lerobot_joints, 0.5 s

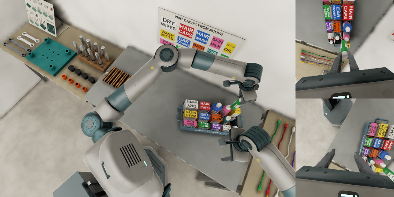R joints 105 52 -82 129 -71 99 -50, 444 -242 1068, 0 0 -100, 78 63 0, 80. L joints 111 0 -98 66 -76 73 25, 712 -148 1105, 25 -22 -94, 66 75 0, 25. Torso joints 673. Base. Camera 116 -85 1890, 27 33 -90, 73 -68 -3
{"right_j1.pos": 104.8, "right_j2.pos": 52.3, "right_j3.pos": -82.4, "right_j4.pos": 129.4, "right_j5.pos": -70.7, "right_j6.pos": 99.1, "right_j7.pos": -49.7, "right_grip.pos": 62, "left_j1.pos": 110.5, "left_j2.pos": -0.5, "left_j3.pos": -98.4, "left_j4.pos": 66.0, "left_j5.pos": -76.2, "left_j6.pos": 72.8, "left_j7.pos": 25.3, "left_grip.pos": 19, "t1.pos": 673.1, "forward.pos": 0.0, "left.pos": 0.0, "turn_left.pos": 0.0}

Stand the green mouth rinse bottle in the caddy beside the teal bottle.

{"right_j1.pos": 104.8, "right_j2.pos": 52.2, "right_j3.pos": -82.4, "right_j4.pos": 129.4, "right_j5.pos": -70.7, "right_j6.pos": 99.1, "right_j7.pos": -49.6, "right_grip.pos": 62, "left_j1.pos": 102.2, "left_j2.pos": -8.2, "left_j3.pos": -99.5, "left_j4.pos": 58.7, "left_j5.pos": -79.5, "left_j6.pos": 67.3, "left_j7.pos": 15.7, "left_grip.pos": 17, "t1.pos": 673.1, "forward.pos": 0.0, "left.pos": 0.0, "turn_left.pos": 0.0}
